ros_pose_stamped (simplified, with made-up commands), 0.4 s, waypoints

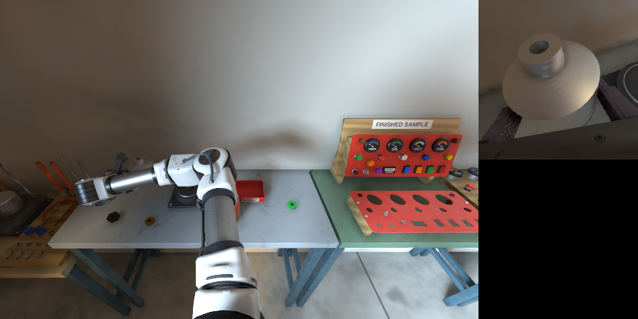R 860 244 971, 80 -31 -51, -36 -93 1, 89. Base. Camera 255 -17 1477, 76 -15 -63, -20 -98 0
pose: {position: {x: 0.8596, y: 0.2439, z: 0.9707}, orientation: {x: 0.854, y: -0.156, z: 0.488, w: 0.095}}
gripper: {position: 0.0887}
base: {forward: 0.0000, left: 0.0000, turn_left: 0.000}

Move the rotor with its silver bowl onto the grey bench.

pose: {position: {x: 0.8627, y: 0.2614, z: 0.8826}, orientation: {x: 0.856, y: -0.150, z: 0.486, w: 0.090}}
gripper: {position: 0.0780}
base: {forward: -0.0001, left: -0.0004, turn_left: 0.000}
